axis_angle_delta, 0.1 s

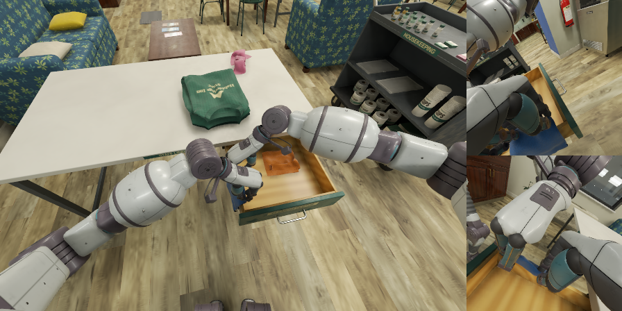R 547 -27 804, -8 0 -100, -20 98 2, 0, tips 23 42 153, 30 62 155, 6 61 153. L 449 -48 808, -7 -4 -100, -21 98 -2, 0, tips 21 -43 154, 31 -62 155, 6 -65 154. Base. Head 0 55. Camera 191 0 1425, 57 0 -82, 0 -100 0

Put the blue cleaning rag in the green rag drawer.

right position: 0.6 -2.9 -1.0; rotation: -0.97 0.21 -0.12 0.2; thumb: 0.0 1.8 -0.6; index: -0.1 -1.2 -0.5; middle: 0.0 -0.2 -0.1
left position: 0.6 -2.8 -0.9; rotation: -0.55 -0.80 0.25 0.3; gripper: 0.0; thumb: 0.3 -2.0 -0.6; index: -0.2 1.3 -0.5; middle: 0.0 0.4 -0.2
base: 0.0 0.0 0.0
head: 0.0 -0.1
